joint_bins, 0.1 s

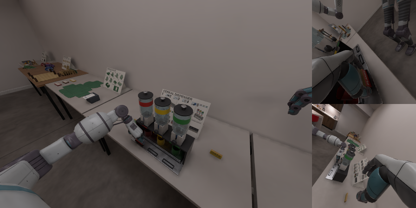R joints 65 51 1 117 98 -95 -13, 580 -299 485, 12 22 -97, 48 84 25, 67, tips 21 14 153, 30 101 155, 5 102 155. L joints 39 53 -21 101 92 -82 -89, 592 338 46, 20 -6 -98, 27 96 0, 42, tips 22 -16 153, 22 -102 155, 9 -55 79. Torso joints 485. Base. Camera 195 35 688, 76 33 -56, 39 -92 0

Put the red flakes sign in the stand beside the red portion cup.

128 128 128 128 128 128 128 144 128 128 128 128 128 128 128 128 128 128 128 128 128 128 128 128 95 128 128 128 128 128 128 128 128 128 128 128 128 128
